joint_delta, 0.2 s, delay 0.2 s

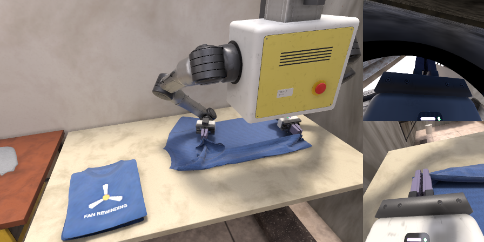R joints 53 47 -111 97 121 -99 47, 185 -273 63, -99 0 -14, 0 100 0, 4. L joints 65 19 -123 81 125 -110 40, 279 175 66, -90 41 -14, -41 -91 0, 4. Torso joints 430. Base. Camera -626 453 688, 86 -16 -49, -22 -97 -6

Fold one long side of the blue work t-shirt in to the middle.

R501497501494503495498497 L500496499491498489492497 B500500500
